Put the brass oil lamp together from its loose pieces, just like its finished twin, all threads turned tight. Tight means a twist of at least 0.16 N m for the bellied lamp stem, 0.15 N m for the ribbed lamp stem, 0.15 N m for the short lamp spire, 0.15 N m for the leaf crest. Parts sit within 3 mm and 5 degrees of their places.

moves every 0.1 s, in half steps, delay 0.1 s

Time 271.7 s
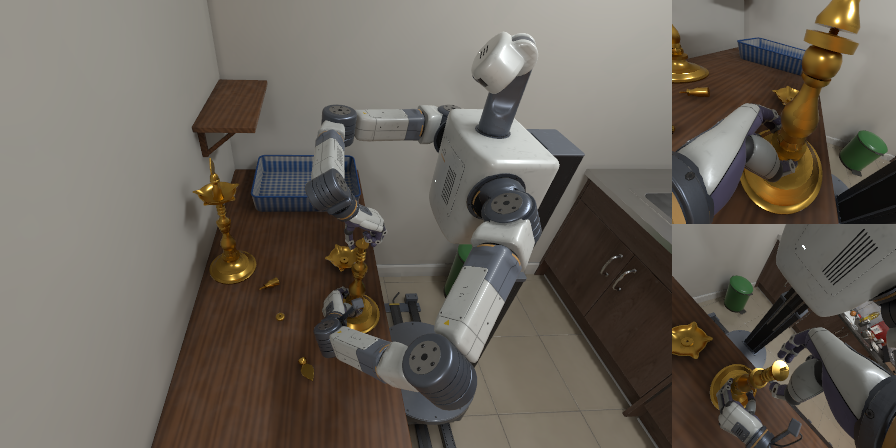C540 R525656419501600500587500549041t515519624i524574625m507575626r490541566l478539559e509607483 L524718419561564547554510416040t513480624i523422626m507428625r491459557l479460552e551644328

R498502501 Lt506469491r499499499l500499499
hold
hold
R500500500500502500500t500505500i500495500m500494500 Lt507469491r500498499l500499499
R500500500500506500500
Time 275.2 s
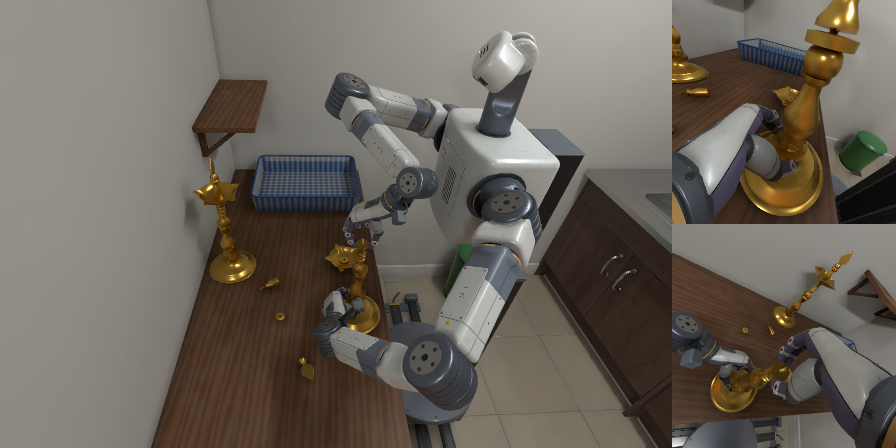C540 R525656419500600500409500542027t515524624i524566625m507566625r490543556l478542551e514588481 L524718418561564547554510416040t515481624i523423626m507430625r490457556l478458551e551644328

R498500505501508502500
R497500508
hold
R499500503500500500500
hold
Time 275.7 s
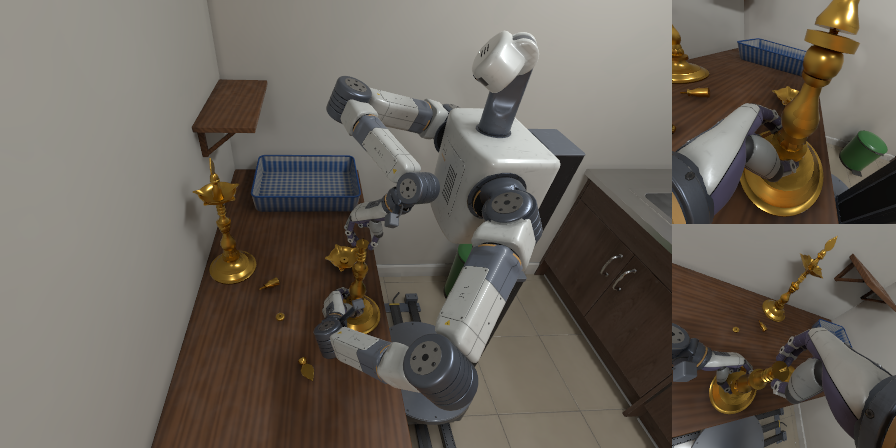C540 R525656419499600500411500546027t515524624i524566625m507566625r490543556l478542551e514588480 L524718418561564547554510416040t515481624i523423626m507430625r490457556l478458551e551644328

hold
hold
hold
R499500507500494500500t500510498i500497499m500497499
R497500508502488499500t500504500i500499500m500499500
R497500508502472499500t500499500i500501500m500501500
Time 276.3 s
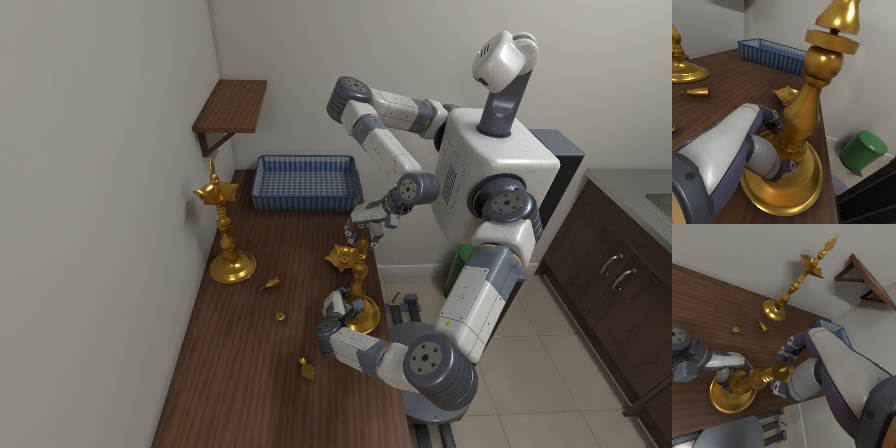C540 R525656419499600500410499545028t515524624i524566625m507567625r490543556l478542551e514588480 L524718418561564547554510416040t515481624i523423626m507430625r490457556l478458551e551644328

R496500506500450500500t499497500i500503500m500503500
R496502506499422498500t499496500i500505500m500506500e480512565
R495500504499402498500m500505500e474524590
R495500504499390498500 Lt508466490i499518496m499515495
R497500504498388501500t500501500i500503500m500503500r500498503l501498502
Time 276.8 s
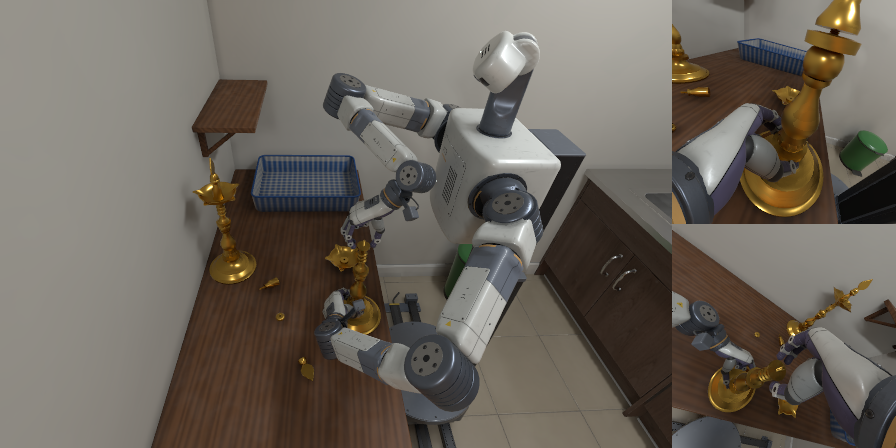C540 R525656419501600501401501485038t515519624i524571625m507572625r490543556l478542551e509591497 L524718418561564547554510416040t515483624i523424626m507430624r490457556l478458551e551644327

R499500503498388501500t500501500r500499503l500499503e494518613
R501500502498390501500r500498507l500499504
R498498501497398499500r500500504l500499503
R496500502497406499500r500499503l501497504
R498498501497410499500r500500502l501498503
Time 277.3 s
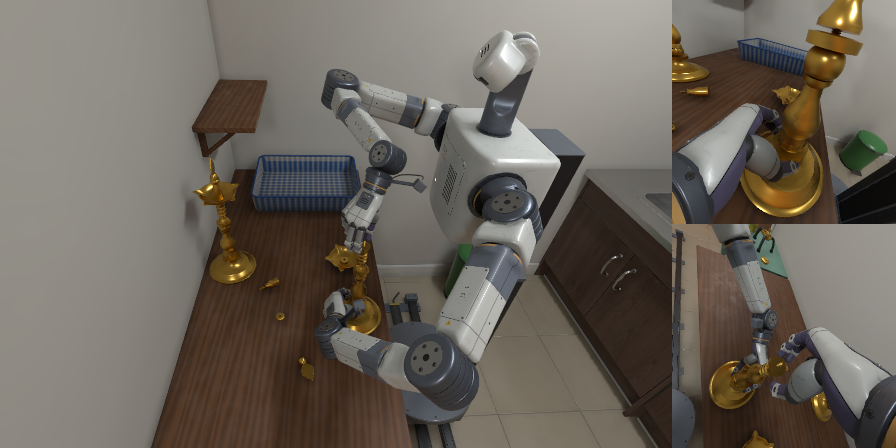C540 R524656419500600501454501411040t515520624i524574625m507574625r490541562l478540555e509597521 L524718418561564547554510416041t515483624i524424625m507431624r490457556l478458551e551644327

R498498501497416499500
R498498501497420499500r500500502l500500501
R498500501497418499500i499498500l500501501
R498500501498412501500
R500500500498406501500i499497500
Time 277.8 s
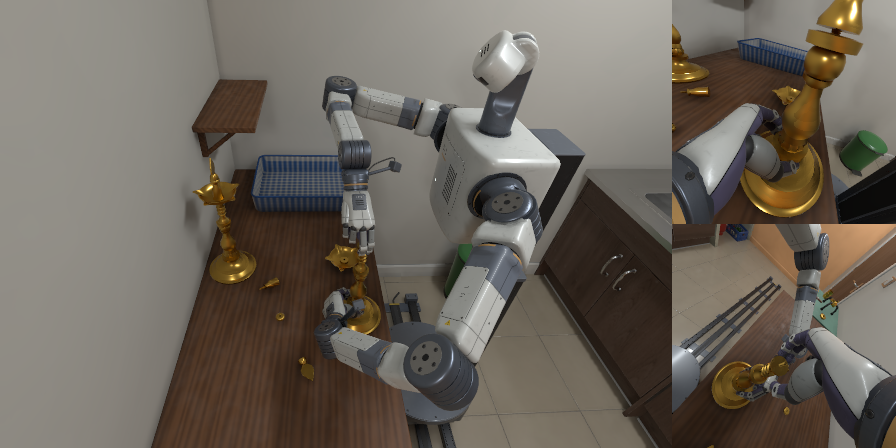C540 R524656419500600501520501402041t515520624i524576626m507574625r490541565l479539558e508604524 L524718418561564547554510416041t515483624i524424626m507431625r490457556l478458551e551644328

R501500502500398500500
R501500502500392500500i500496499
R500502500500390500500
R500502500500390500500e501512398
R499500503500388500500m500499500e505480403 Li498517496m498513496
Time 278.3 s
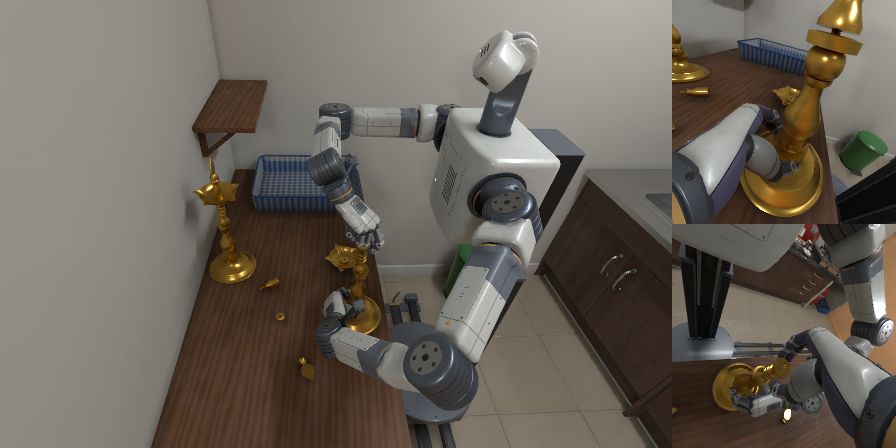C540 R525656419500600500594500465040t515520624i523573625m507575625r490541565l479539559e506617502 L524718418561564547554510416041t515483624i524424626m507431625r490457556l478458551e551644328

R499500503500388500500e511452402
R501500502501390502500i500501501r500499501e517438406
R501500502501406502500i500502501e519450427
R499500503500446500500l500500501
hold
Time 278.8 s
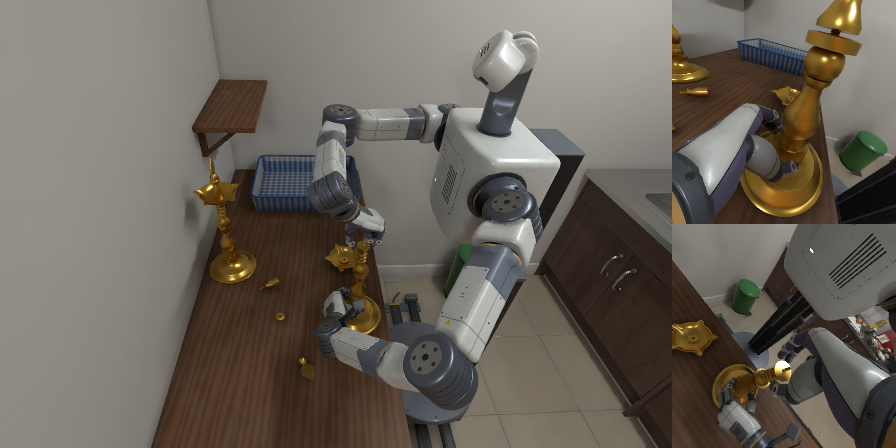C540 R525656419500600500585500552040t515520624i523574626m507574625r490540566l479539559e509607482 L524718418561564547554510416041t515483624i524424626m506430625r490457556l478458551e551644328

R497500504
hold
hold
R500500500501502502500t500504500i500495500m500496500
R498500501501506502500t500505500i500494500m500495500
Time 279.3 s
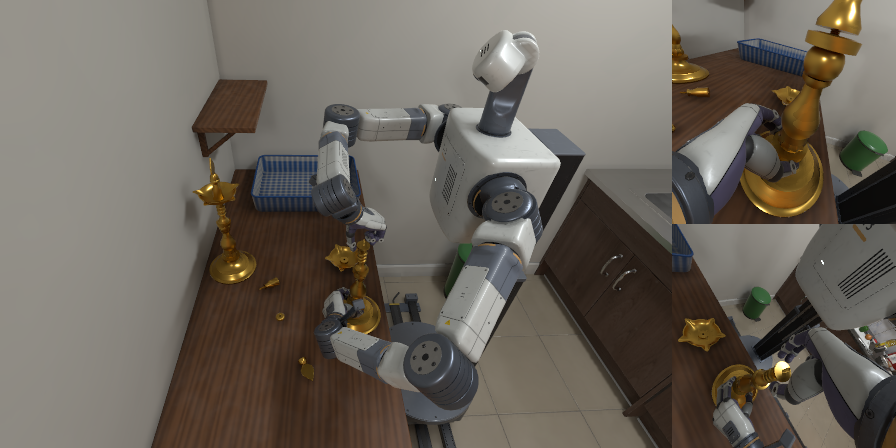C540 R525656419500600500584500554038t515520624i523573626m507574625r490540566l478539560e509607482 L524718418561564547554510416041t515483624i524424625m506430625r490457556l478458551e551644328

R499500503500510500500t500505500i500494500m500495500
R499500503499514498500t500504500i500494500m500498500
R498500501500530500500t500504500i500494500m499500500e495498522
R498502501500550500500t500505500i500494500
R498502501500574500500t500502499i500497499m500497499e488498563
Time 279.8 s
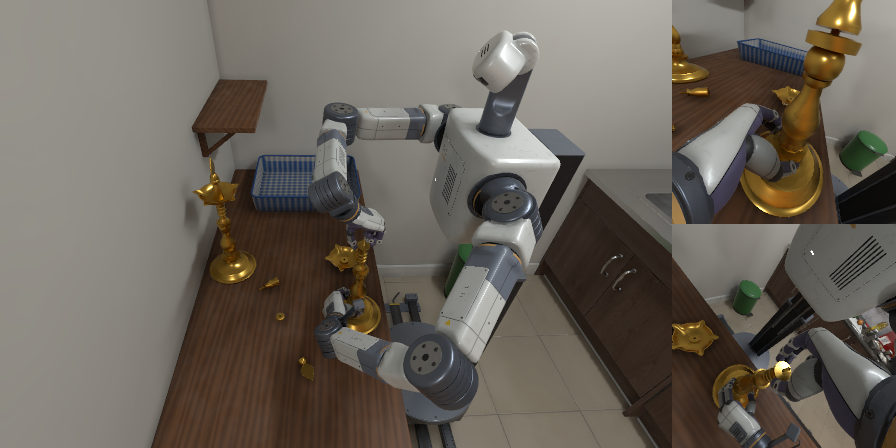C540 R525656419500600501594500534028t515526625i524566626m506572626r490540566l478539560e508607487 L524718418561564547554510416041t515483624i524424626m506430625r490457556l478458551e551644328

R497500499498592501500t501506498i499495498m500494498r500501498l501500499
R497500499498576501500t501510497i499493497m500491497r500500497l501500497
R496500497499554498500t501510497i498491497e496496553
R496500497500492500500r500500497 L499500498500500500500
R496500497r500500497l500500498
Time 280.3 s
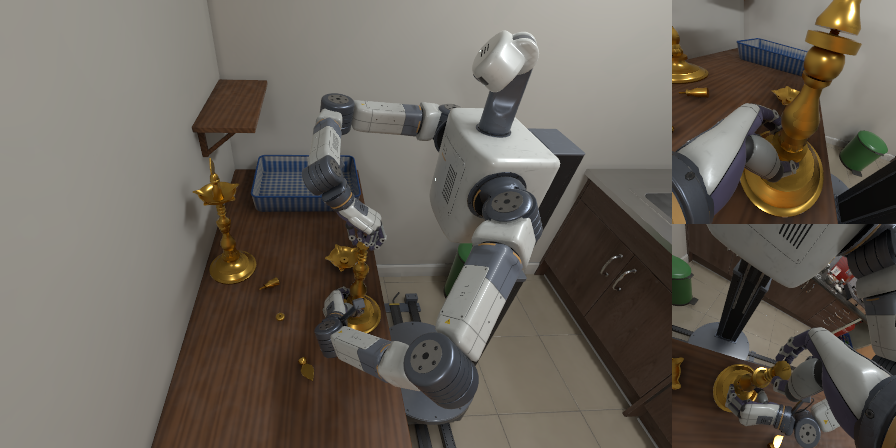C540 R525656420500600500599500486025t516528624i524566625m506570625r490540563l479539557e506606499 L524718419561564547554511416041t515482624i524423626m506430625r490457556l478458551e551644327

Rl500500498
Rt499509498r500500497l501501498
Rl501501498 L496500502
R496500500500500500500t499513497i498490497m500491497r500501497l500501498
R492500497500508500500t500522493i498486496m500487496l500500498
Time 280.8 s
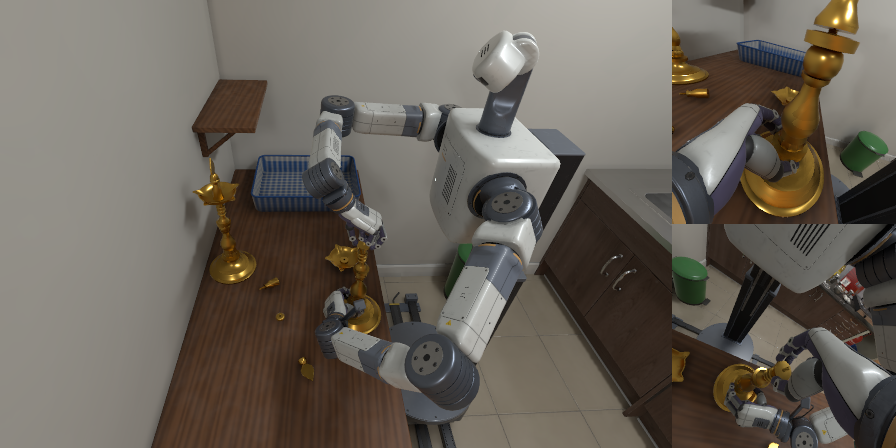C540 R525656420500600501600500493025t516528624i524566625m506570625r491540559l479540554e507607497 L525718419560564548554511416040t516482624i524423625m506430625r490457556l478458551e552644327

R492500497500516500500t501526491i497484495m500485495l500500498
R492500497498522501500i497483494m500484494r499501499l500501498
R493500499498524501500r499501499
R495500498500524500500
R494502496501522502500r500501499
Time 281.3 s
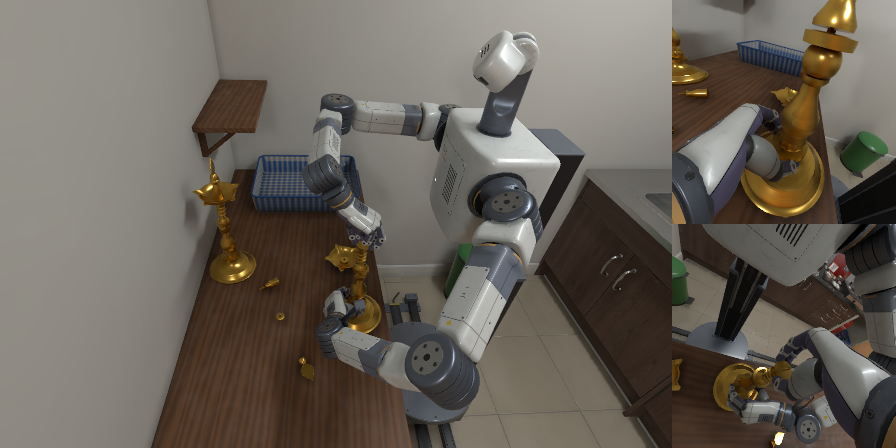C540 R525656420500600501597500474024t515529624i524565625m507570625r490542557l478541551e506607502 L525718419560564548554511416040t516482624i524423625m506430625r490457556l478458551e552644327

R494502496501522502500e500490520
R494500496498524501500
R493502499498524501500
R493502499498524501500
R492502497501522502500
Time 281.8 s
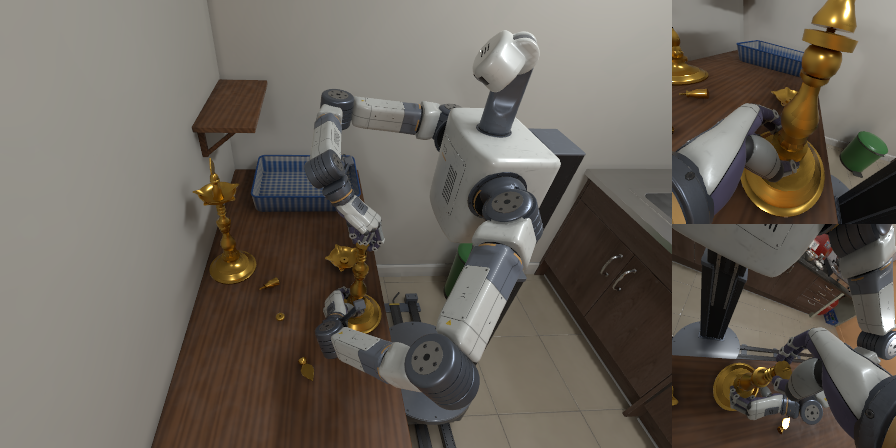C540 R525656420500600500589500455024t515529624i524565625m507570625r490542556l478542551e506605508 L525718419561564548554511416040t516482624i524423625m506430625r490457556l478458551e552644328

R494502496500522500500e502488519
R494502496500524500500
R493502499498524501500
R492502497499524503500
R492502497501524502500
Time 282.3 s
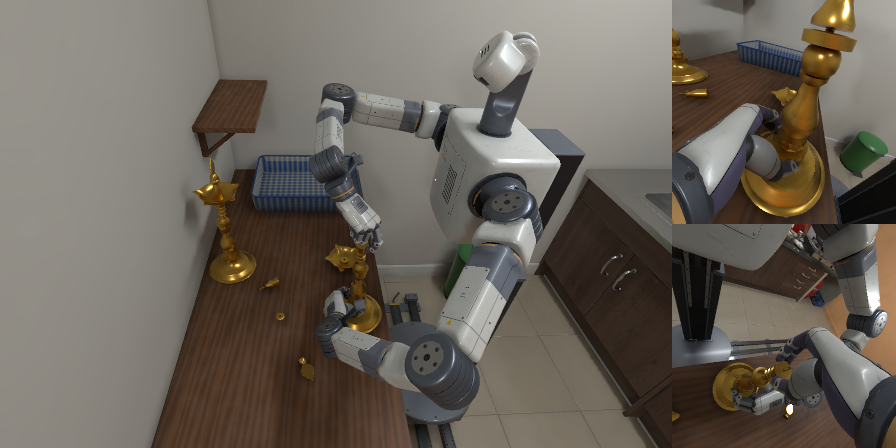C540 R525656420500600500578500437024t515529624i524565625m507570625r490542556l478542551e507603513 L525718419561564548554511416040t516482624i524423625m506430625r490457556l478458551e552644327

R493502499500522500500
R493502499498522501500
R491502500499524503500 Lt505466490
R493502499501524502500e505478515
R493504499500524500500
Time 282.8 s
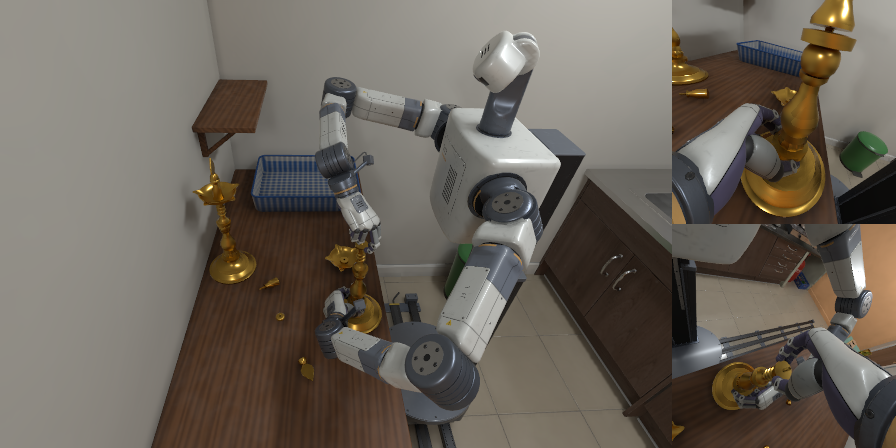C540 R525656420500600501563501422024t515528624i524565625m507570625r490542556l478542551e508599517 L525718419561564548554511416040t516482624i524423625m506430625r490457556l478458551e552644327

R493502499500522500500
R491502500501522502500
R491502500499522503500
R491502500499518503500e506478508
R491504500501512502500e504482500
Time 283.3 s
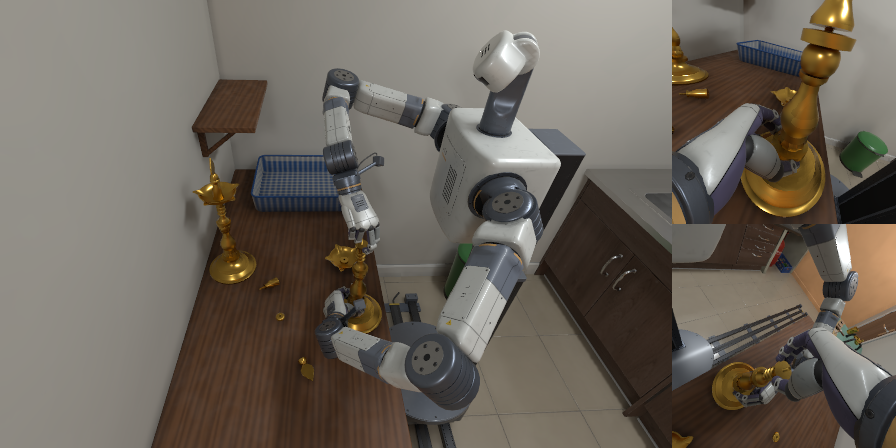C540 R525656420500600500547500411024t515528624i524565625m507570625r490542556l478542551e509595520 L525718419561564548554511416040t517482624i524423625m506430625r490457556l478458551e551644328

R493504499500508500500e504486503 Lt504466490
R492504497500506500500e503490501
R491502500501508502500e503492501
R491502500501508502500e503490501
R491504500499514503500
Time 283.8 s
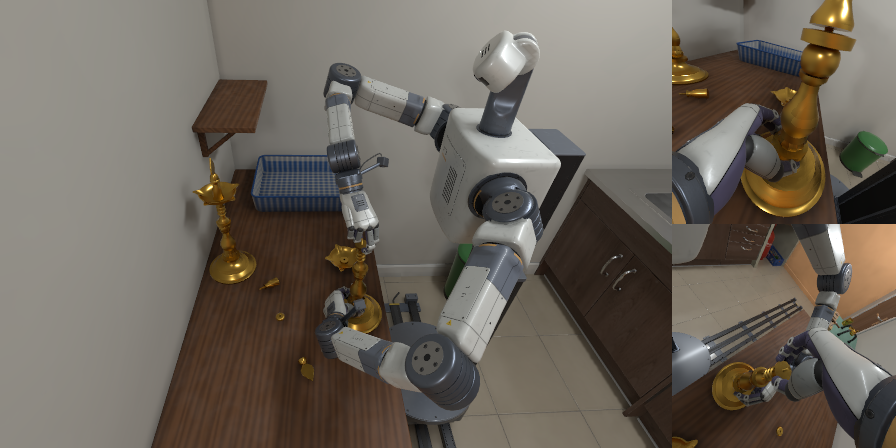C540 R525656420500600501540501408024t516528624i524565625m507570625r490542556l478542551e510592520 L525718419561564548554511416040t517482624i524423625m506430625r490457556l478458551e551644327

R491504500499520503500 Lt503467490m500514495
R491504500501522502500
R491504500500522500500
R491504500500524500500
R490504502501522502500
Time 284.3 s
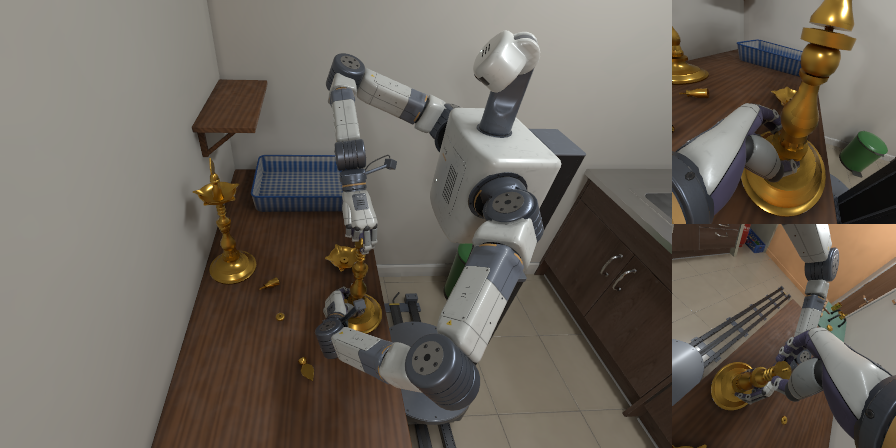C540 R525656419500600500521500402024t516528624i524565625m507570625r490542556l478542551e512585521 L525718418561564548554511417040t517482624i524423625m507430625r490457556l478458551e551644327

R491504500501514502500
hold
R492504502
hold
Rt501524492i498486496m499487496r500501499 Lt502468491i498519495
R492504502501510502500t500520493i498488496m499489496e510474493
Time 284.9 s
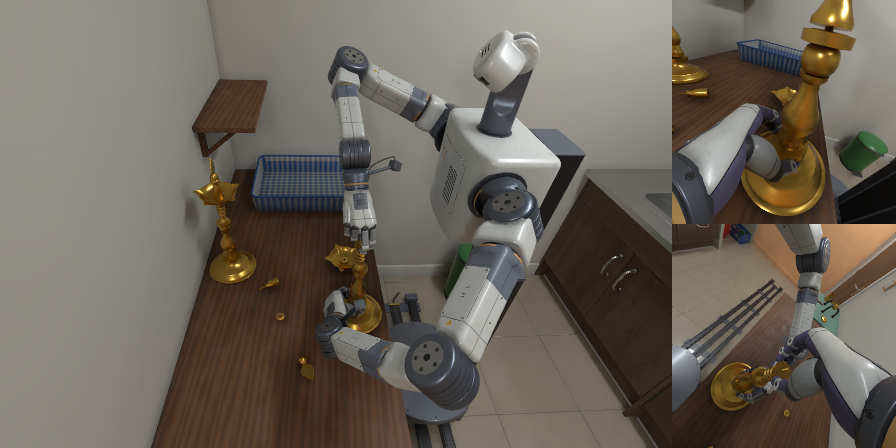C540 R525656419500600500515500401024t516528624i524565625m507570625r490542556l478542551e513581520 L524718418561564548554511417040t517481624i524423625m507430625r490457556l478458551e551644328

R492504502501522502500t500517495i498489497m500490497e520450486
R492504502501536502500t500515495i498490497m500491497e536424472
R492504502501544502500t500514496i498491497
R491504504501548502500t499513496m500492497e539430462
R491504504503552501500t499512497i498492498e509480482
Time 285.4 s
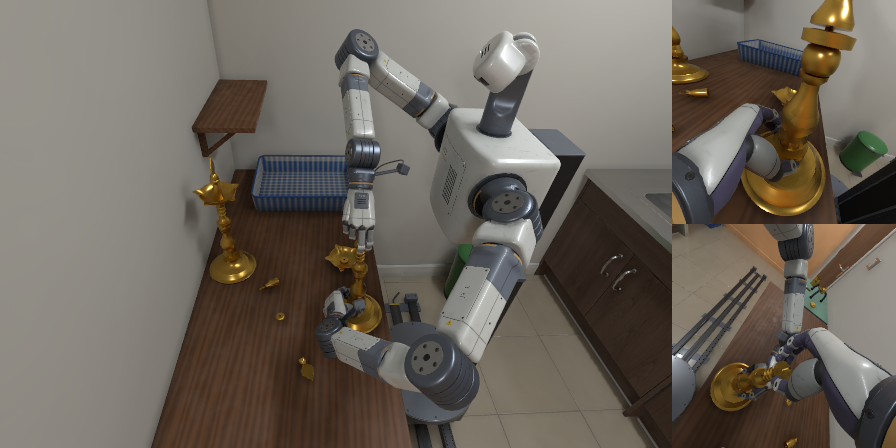C540 R525656419500600500488500401025t516528624i524565625m507570625r490543556l478542551e522564513 L525718418561564547554511416040t517481624i524423625m507430625r490457556l478458551e551644327

R491504504501556502500m500493498e480528500
R488504503499560503500t500512497e471546500
R488504503501572502500e480530476
R491504504501588502500t500511497e496502440
R493504503502600504500i498493498e507484413 Lt501468491
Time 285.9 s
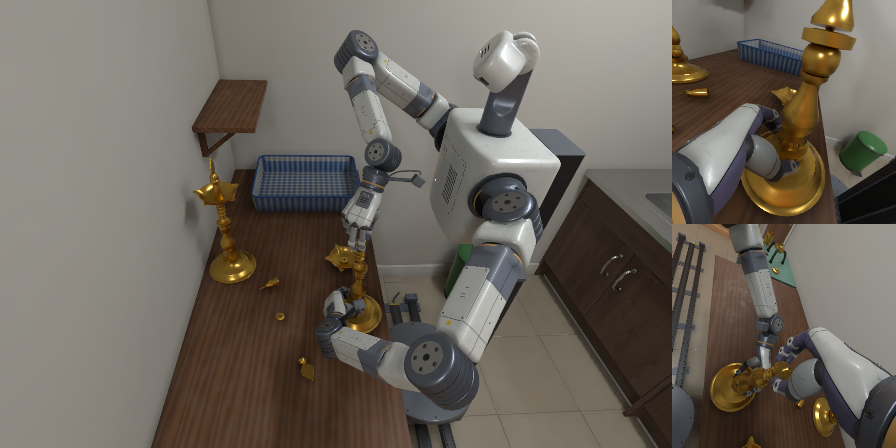C540 R525656419501600500437501422025t516527624i524565625m507570625r490543556l478542551e518569508 L524718419561564547554510416040t517481624i524423625m507430625r490457556l478458551e551644328

R492504502502602504500e513488401
R493504503504604503500e492532409
R494504507504604503500e467586420
R493504508501604502500e458622429
R494504507503604501500e472610431
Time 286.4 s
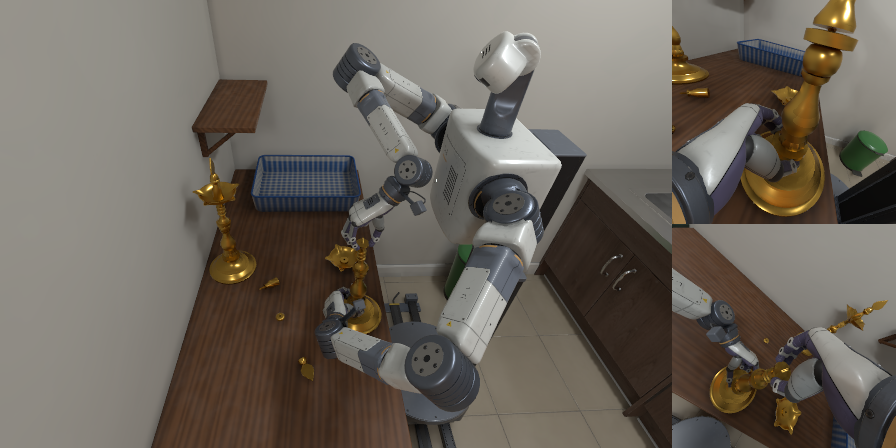C540 R525656419500600499400500502026t516526624i524564625m507569625r490543556l478542551e514582487 L524718418561564547554510416040t516481624i524423625m507430625r490457556l478458551e551644327

R497502508503578501500t498512497m500495498e492566446
R499502507504538503500
hold
hold
R500500504500500500500
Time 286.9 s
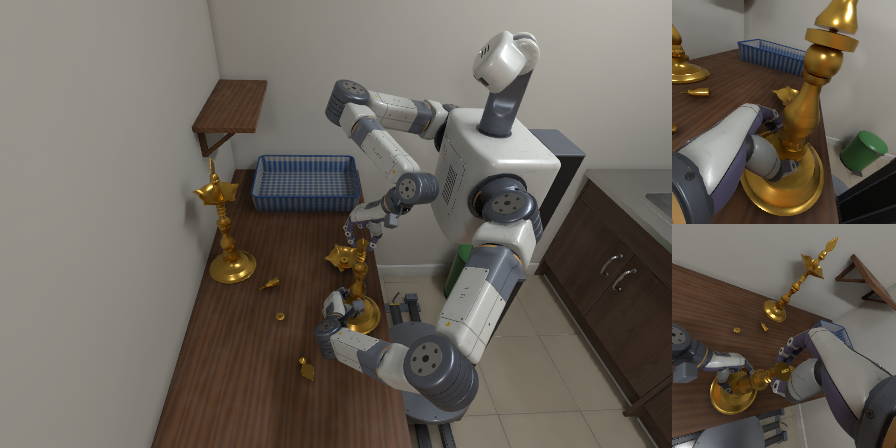C540 R525656419499600499411500546026t516526624i524564625m507568625r490543556l478542551e513591480 L524718418561564547554510416040t516481624i524423625m507430625r490457556l478458551e551644328

R499500503
hold
hold
hold
R500500509503496501500t499511498i499495499m500496499
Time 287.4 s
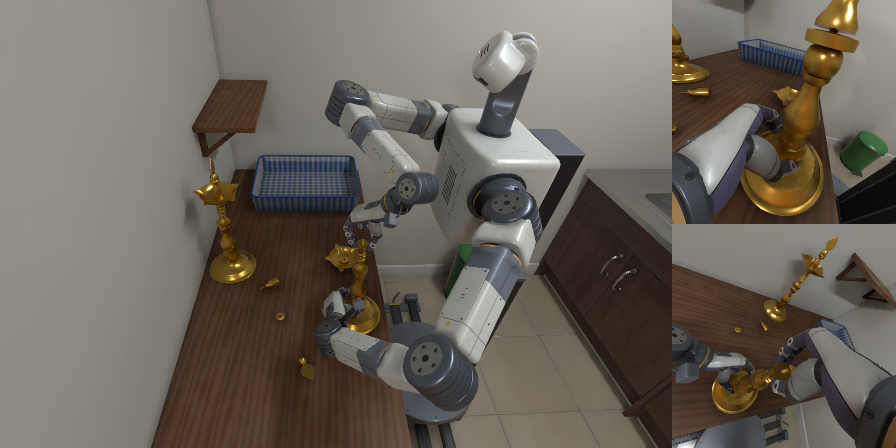C540 R525656418500600498411500546026t516526624i524564625m507568625r490543556l478542551e513591480 L524718418561564547554511416040t516481624i524423625m507430625r490457556l478458551e551644328

R499502512504488500500t499505499i499498499m500498499
R499502512504472500500t500499500i500501500m500501500
R498502510503452501500t499498500i500503500m500503500
R497502508503424501500t498496500i500504500m500505500
R497500508503402501500t497497499i500509500m500505500r500499502l500499502
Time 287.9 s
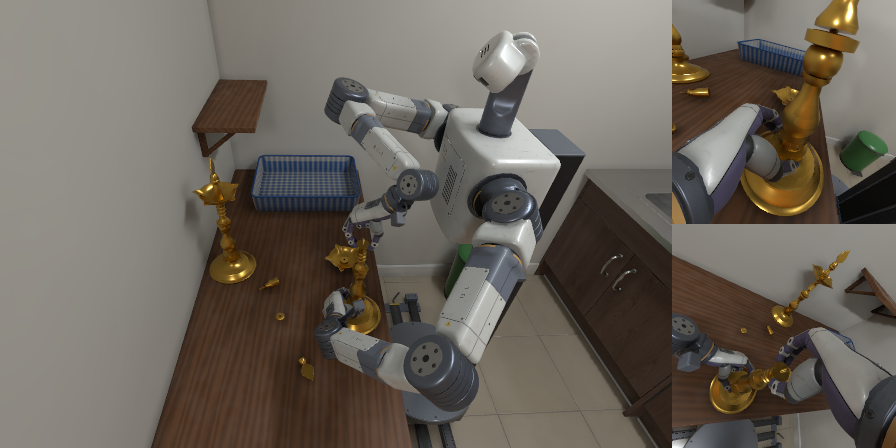C540 R525656419500600500404500529031t518521625i524565625m507569625r490543556l478542551e512590484 L524718418561564547554511416040t515481624i524423625m507430625r490457556l478458551e551644327

R496500506503390501500t497498499r500498506l500498505e475526607
R497500504500388500500t498498500m499502500r500499505l500499504
R498500501500388500500t499500500r500499503
R498500501500390500500r500500502l500500502e501522606
R500500500500396500500t500502500r500500502
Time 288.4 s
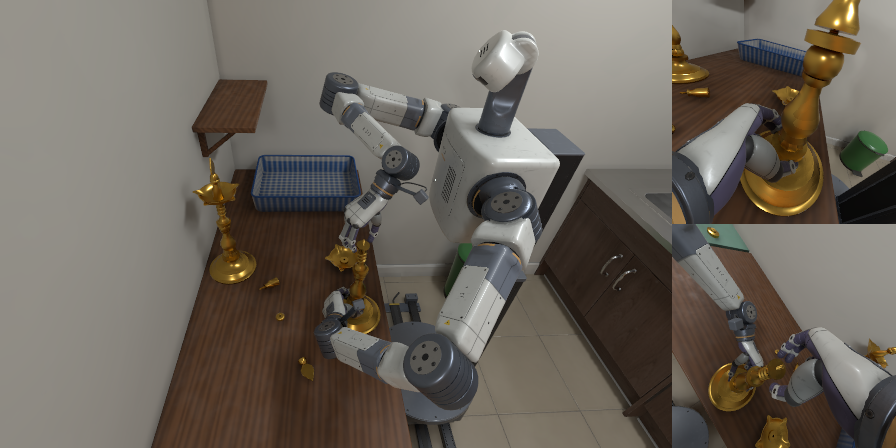C540 R524656420500600501420501440042t515518624i524574625m506574625r490541561l478540555e508595509 L524718418561564547554510416040t514481624i524423625m507429625r490457556l478458551e551644328

R498500501498404501500r500500502
R497500499498412501500r500500502l500500502
R497500499500416500500r500500502
R499500498499418498500r500500502
R499500498499414498500l501500501e491562495 L500500500t505468491i498518496m498516494
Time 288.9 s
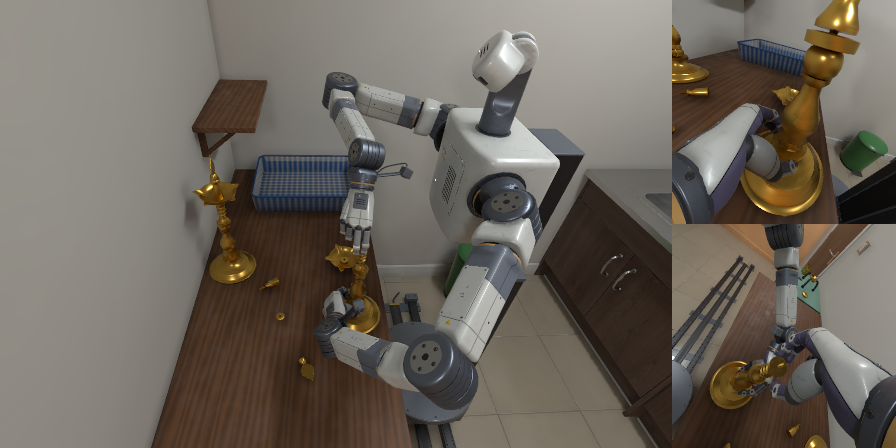C540 R524656420499600501499501400040t515520624i524575625m506574625r490541564l478540558e509601524 L524718418561564547554510416040t514481624i524423625m507429625r490457556l478458551e551644328

R498500501500410500500r500499501
R500500500500406500500r500499501
R502500499500396500500l500499501
R502502499500390500500i500498500
R502500499500388500500e496520407
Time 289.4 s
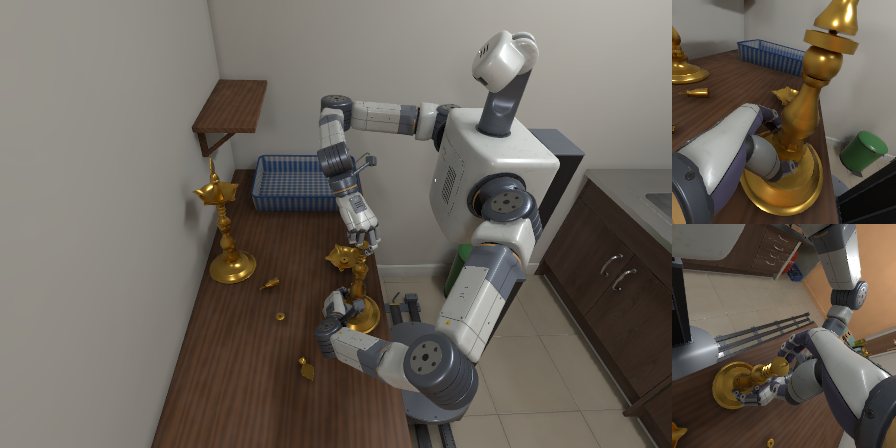C540 R524656420499600501567501426041t515520624i524576625m506575625r490540566l479540559e506614516 L524718418561564547554511416040t514481624i523423625m507429625r490457556l478458551e551644328

R500500500500390500500
R500500500502390499500e506476400
R502502499502390499500e512440399
R500500500501390502500e517430406
R500500500501408502500e519456432
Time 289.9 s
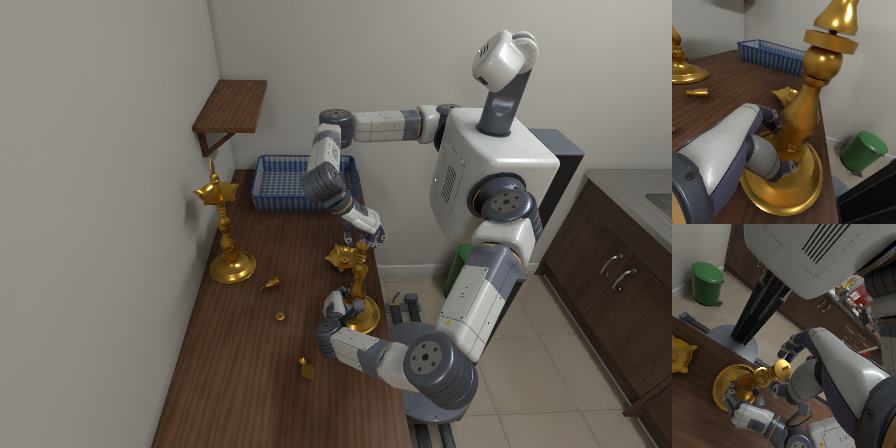C540 R524656419500600500597500526040t515520624i524574625m506575625r490540566l478539560e508609487 L524718418561564547554511416040t514481624i523423625m507429625r490457556l478458551e551644328

R500500500500452500500
hold
R497500504500498500500
hold
hold
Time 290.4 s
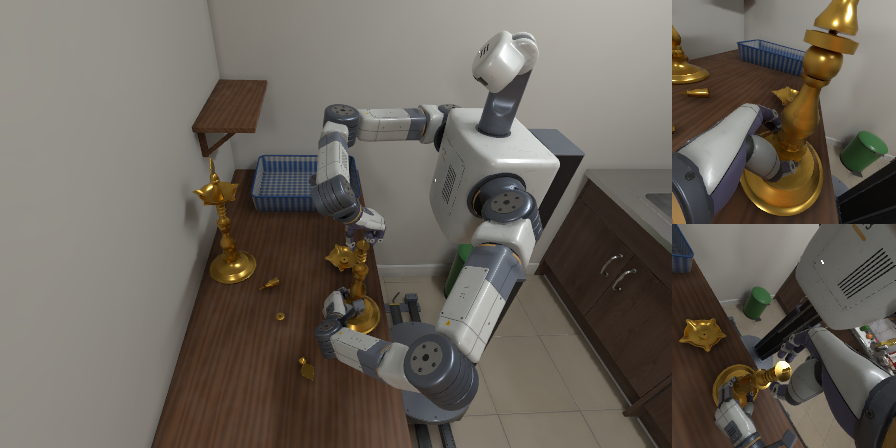C540 R524656420500600500584500555040t515520624i524574625m506575625r490540566l478539560e509607482 L524718418561564547554511416040t514481624i523423625m507429625r490457556l478458551e551644327

R503500496500504500500t500504500i500495500m500496500 Lt506468492
R503500496500506500500
R503500496500510500500t500504500i500495500m500496500
R502500499500514500500t500503500i500495500m500496500
R501500502500530500500t500503500i500495500m500496500
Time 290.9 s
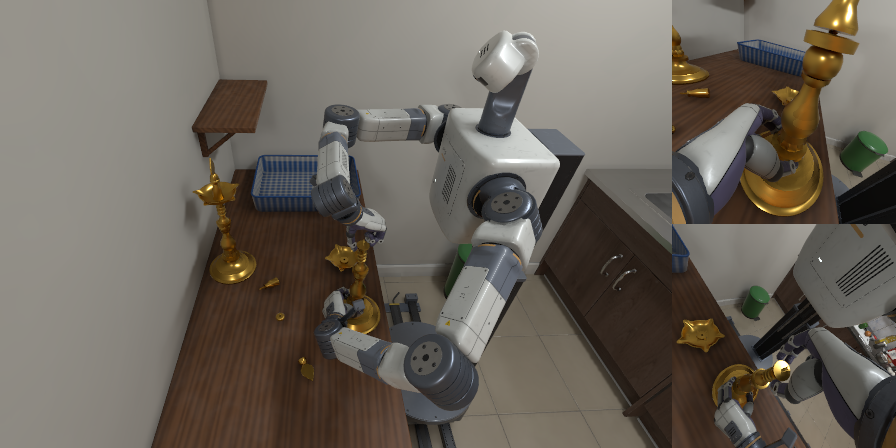C540 R525656419500600501587500550031t515523624i524569625m506571625r490540566l478539560e509607482 L524718418561564547554511416040t514481624i523423625m506430625r490457556l478458551e551644328

R498500501500550500500t500503500i499500500m500496500e490498536
R498500501498576501500i499499500m500499500
R498500501499594503500t501507499i499496499m500497499r500501498l501501498e486496584 Lt507467491
R496502502498606501500t501511498i499492498m500494498r500500497
R496502500498610501500l501501497e496480599
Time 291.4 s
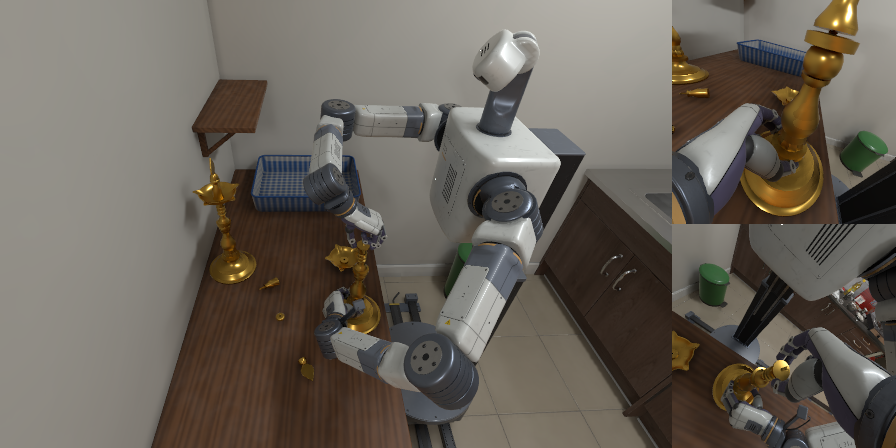C540 R525656419499600501600501492028t515526624i524568626m506570625r490541565l479539559e506607499 L524718418561564547554511416040t515482624i523423625m507430625r490457556l478458551e551644328

R496500500498610501500m500494498r500500497
R493500499498610501500r500500497l500500498e510452588
R493502499498604501500r500500497l500500498
R491502500498600501500r500500497l500500498e525414552
R494502501498584501500e530404526
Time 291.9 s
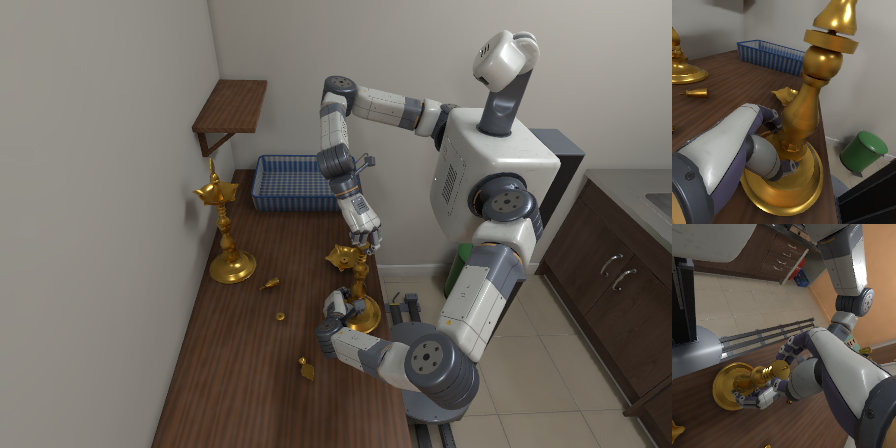C540 R525656419499600502551502414027t516526624i524568626m506569625r490540561l479540555e509593519 L525718419561564548554511416040t515482624i523423625m507430625r490457556l478458551e551644328

R494500501498568501500t499509497r500501497l500501498
R494502501498558501500e540398486
R492502502498554501500e544400471
R493500503501554502500t498509498r499501498l500501498e537424470
R495502503501554502500e516468482
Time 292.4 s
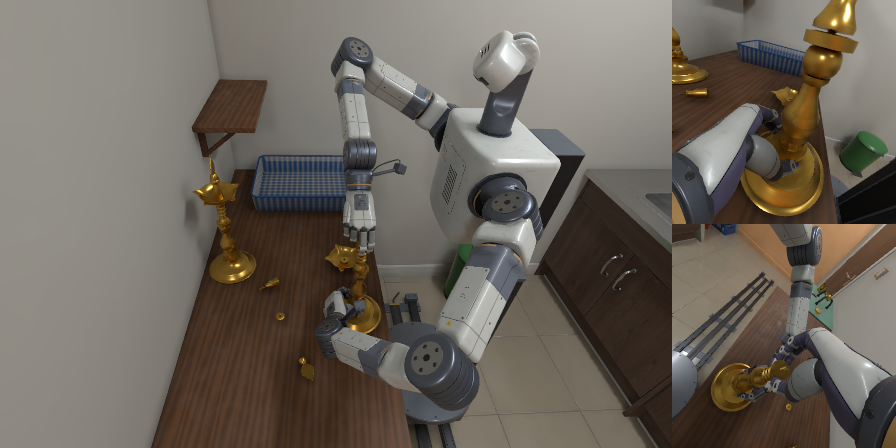C540 R525656419500600500495500400028t516526624i524568625m506569625r491541557l479541553e519569516 L525718418561564548554511416040t515482624i523423625m507430625r490457556l478458551e551644328

R494502501501554502500e493510494
R490502502501554502500r500502499e478538499
R491502504501568502500e473546486
R491502504501590502500
R493502503501604502500
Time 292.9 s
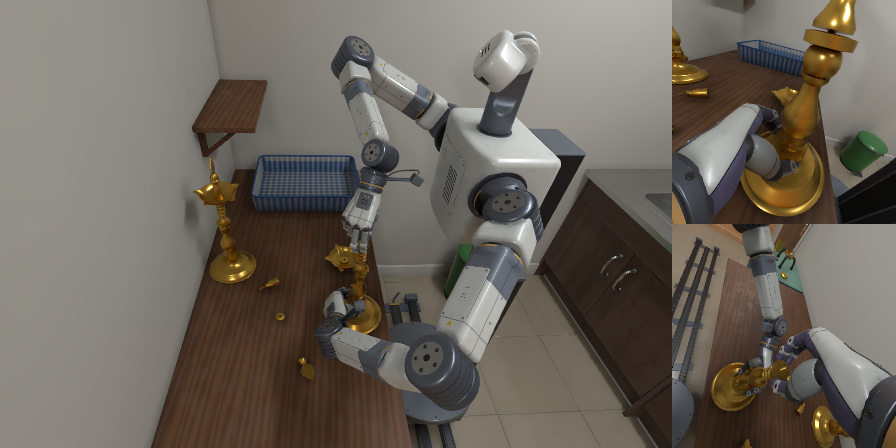C540 R525656419501600500444501417028t515526624i524567625m506568625r490543556l478542551e515576511 L524718418561564548554511416040t516482624i523423625m507430625r490457556l478458551e551644328

R495502503502610504500e511482396 Lt504467491m499515494
R496502502502612504500e503512393
R495502503502610504500e482570405
R495502504501610502500e480588415
R494502507501610502500t499512497i499495499m500497499
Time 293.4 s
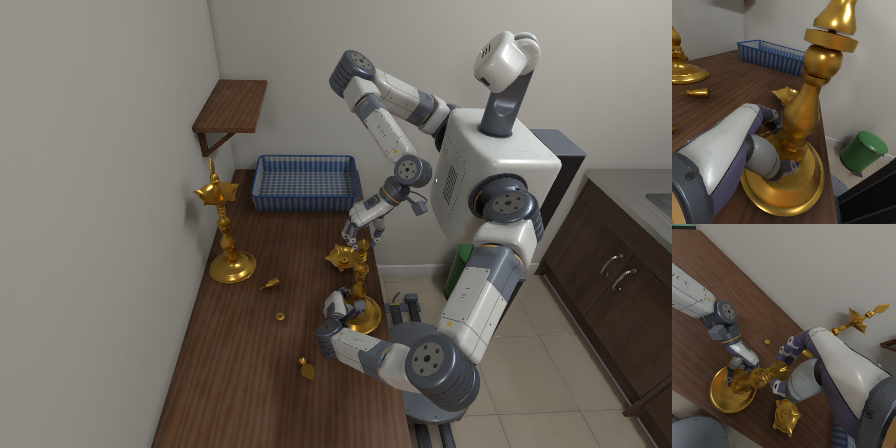C540 R525656419500600500400500500028t515524624i524566625m506568625r490543555l478542551e513585487 L525718418561564548554511416040t516482624i523423625m507430625r490457556l478458551e551644327

R498502505501582502500
R500500504503538501500
R498500505502510499500
hold
R497500504500500500500
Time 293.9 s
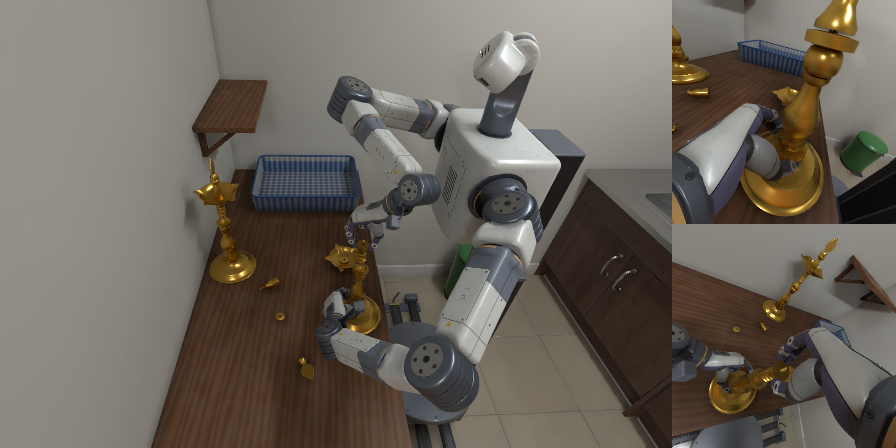C540 R525656419500600500411499546028t515524624i524566625m506568625r490543555l478542551e514588479 L524718418561564547554511416040t516482624i523423625m507430625r490457556l478458551e551644327

R499500503
hold
hold
hold
R498500505500496500500t500506499i499497499m500498499
